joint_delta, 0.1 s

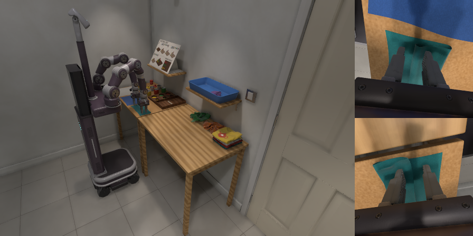R joints -18 38 25 107 14 12 -85, 373 -74 24, -5 4 -100, -100 0 5, 34. L joints -11 31 37 100 9 15 -88, 375 120 26, -5 -3 -100, 100 0 -5, 34. Torso joints 679. Base. Camera -309 -1673 951, 48 72 -50, 83 -55 2

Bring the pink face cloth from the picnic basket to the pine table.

R497494507506521518483503 L499498501507505520497503
